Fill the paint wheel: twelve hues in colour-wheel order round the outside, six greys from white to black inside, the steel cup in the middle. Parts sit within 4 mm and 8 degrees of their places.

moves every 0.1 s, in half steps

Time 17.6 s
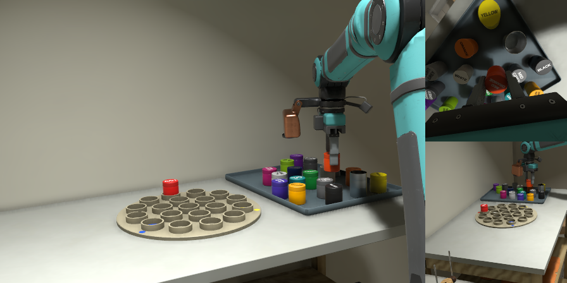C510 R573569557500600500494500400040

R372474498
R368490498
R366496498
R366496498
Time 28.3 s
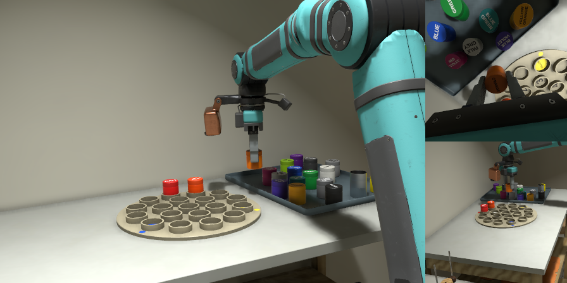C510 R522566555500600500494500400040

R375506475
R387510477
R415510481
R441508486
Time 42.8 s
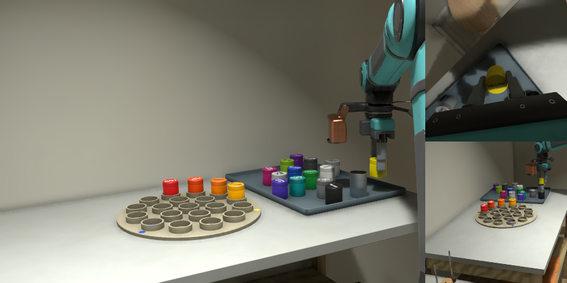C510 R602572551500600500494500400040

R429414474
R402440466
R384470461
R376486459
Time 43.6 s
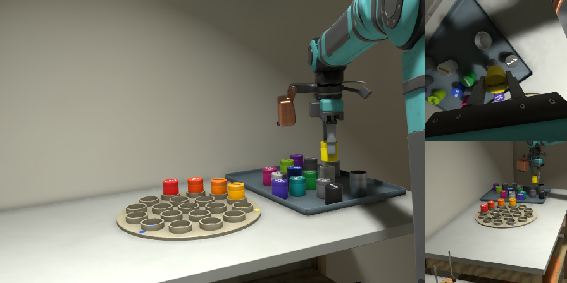C510 R567560540500600500494500400040

R374498456
R374498456
R376496459
R376498459
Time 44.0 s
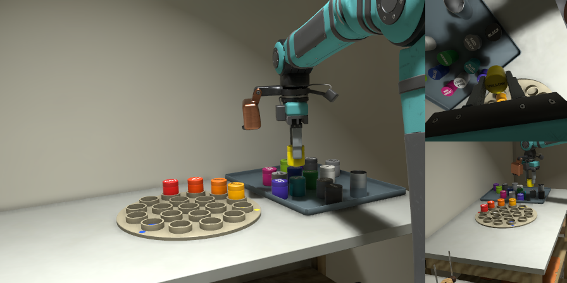C510 R545560533500600500494500400040

R376506459
R380518459
R390532463
R404540468
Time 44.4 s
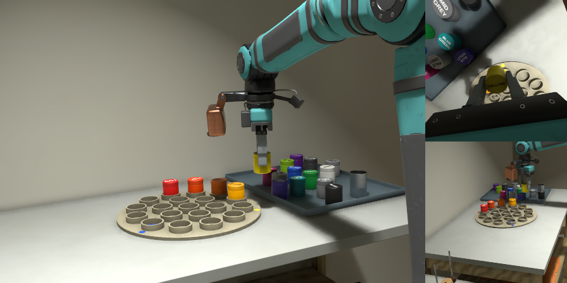C510 R524563526500600500494500400040

R427538476
R453528483
R477514491
hold
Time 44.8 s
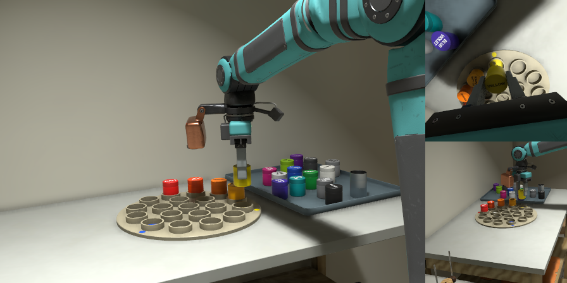C510 R514568523500600500494500400040

R498500498
hold
R500498498
hold
hold
R502498498
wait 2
R502516498
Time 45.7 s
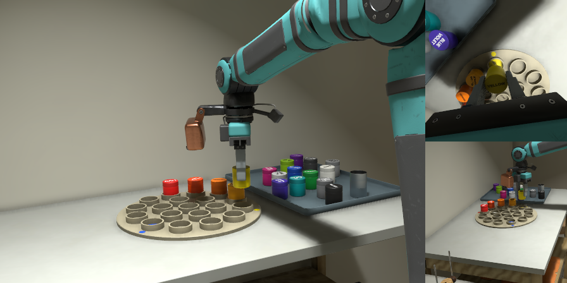C510 R514569523500600500494500400040

R502534498
R502554498
R500558498
R500552498502500500500
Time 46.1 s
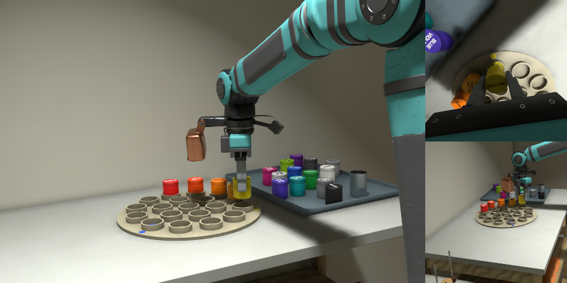C510 R514577523500600499494499400040

R500542498
R500528498
R500518498
hold
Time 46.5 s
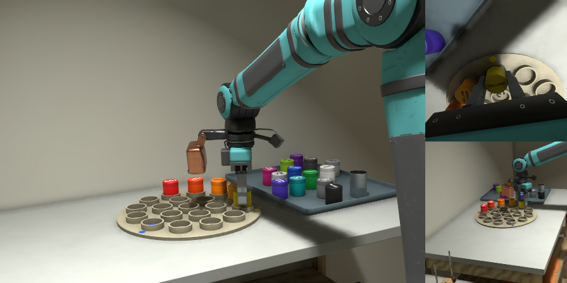C510 R514583523500600500494500400040

hold
hold
R500498498500500500512
R500496498
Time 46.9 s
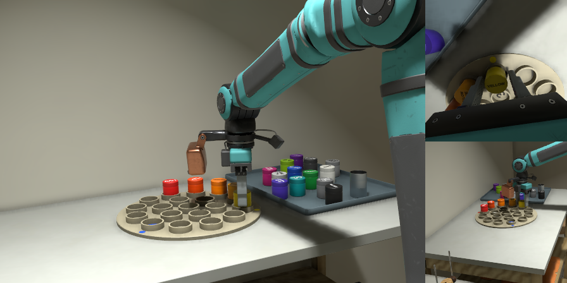C510 R514583523500600500494500400052

R500486498
R502470500
R504440504
R509418515
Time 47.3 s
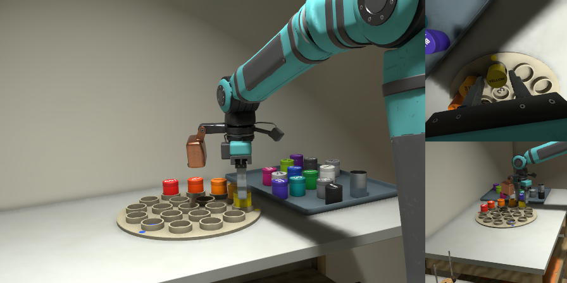C510 R514577523500600500494500400052

R522414541500498500500
R536428572500494500508
R546454599500490500500
R553476613500488500500
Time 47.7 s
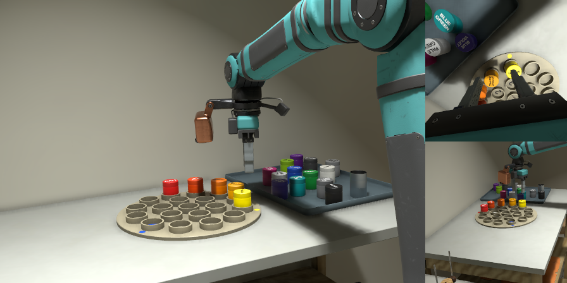C510 R520566536499600500498500400060

R557490618500486498500
R557496618500484498500
R557498618500482498500
R557498618500482500500
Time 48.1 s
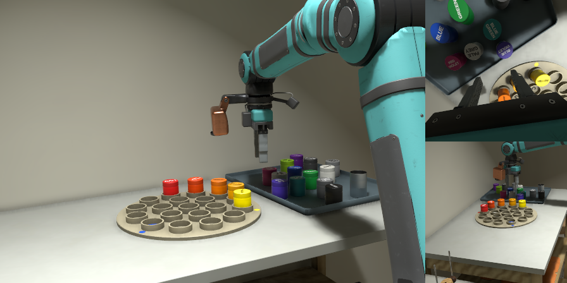C510 R530565556500600499507499400060

R557498618502482500500
R555498617502482500500
R555498615502482500500
R555500617500482500500
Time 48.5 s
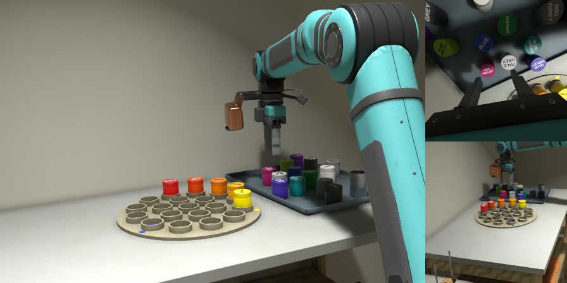C510 R540565577499600500518500402060

R557504616500484498500
R555508615502484498500
R552516607502486498500
R544522597502488500500
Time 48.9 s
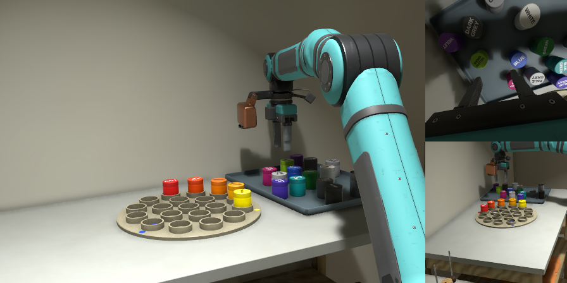C510 R549567597500600500527500404060

R536522574
R523518549500496500500
R511508523
hold
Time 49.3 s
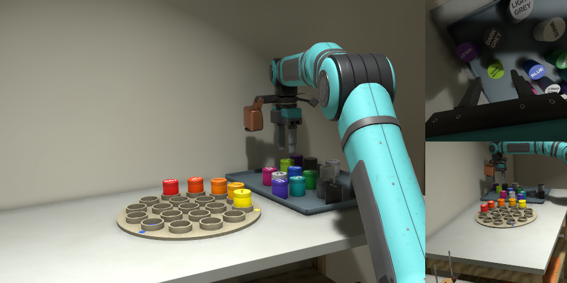C510 R553571606500600499530500405060

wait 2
R500498498
R500500498
R500516498
R500534498
